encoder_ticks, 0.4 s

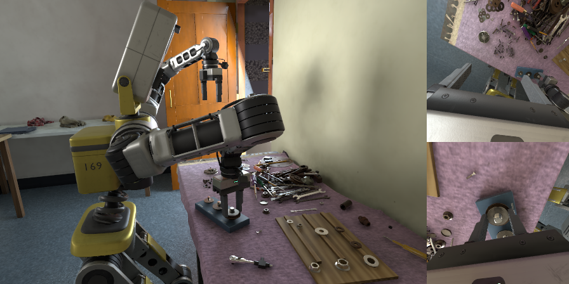R joints 112 29 -120 126 -85 64 -19, 320 -91 49, 0 0 -100, -94 -34 0, 43. L joints 157 51 -121 98 -48 110 -119, 339 271 373, 0 0 -100, 31 -95 0, 110. Torso joints 351. Base. Camera 119 -818 472, 19 95 -25, 98 -21 -4
3321,2375,683,3480,1086,2775,1830,43,3838,2631,675,3168,1507,3296,698,110,351,0,0,2048

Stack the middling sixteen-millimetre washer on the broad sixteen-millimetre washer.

3323,2375,685,3481,1089,2776,1829,58,3838,2630,676,3167,1507,3296,698,110,351,0,0,2048
